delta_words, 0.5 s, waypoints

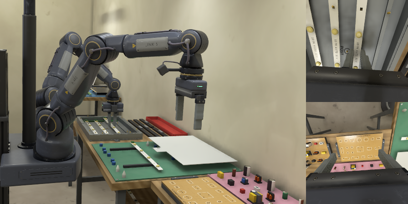R 112 206 1007, 0 100 0, -35 0 94, 110. L -203 439 1929, 0 100 0, 94 0 34, 17. Base. Camera 465, 1 15 99, 100 -6 0

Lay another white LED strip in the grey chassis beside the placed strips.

R right 0 tipaway 0 L down 12 tipaway 0 open 15 B500500500
